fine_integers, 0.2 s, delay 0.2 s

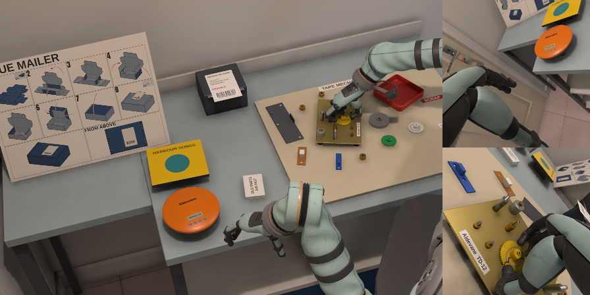R 373 -455 23, 1 0 -100, 83 55 0, 21, tips 14 15 91, 14 62 91, 5 36 60. L 391 102 194, 0 0 -100, -100 0 0, 81, tips 13 10 103, 18 -89 104, 3 -89 105. Base. Camera 83 775 1222, 33 -62 -71, -92 -39 -8
37346,-45520,2322,14862,27619,36,2099,1375,1534,9055,1405,6166,9121,531,3620,5954,39126,10235,19362,22208,-22220,-37,8060,1277,1031,10332,1780,-8901,10427,344,-8949,10526,0,0,0

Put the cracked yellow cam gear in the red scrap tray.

37325,-45534,2874,14866,27622,36,602,1361,2099,8964,1516,5372,8936,511,3620,5699,39131,10237,19362,22209,-22219,-16,8060,1277,1031,10332,1780,-8901,10427,344,-8949,10526,-3,-5,-3
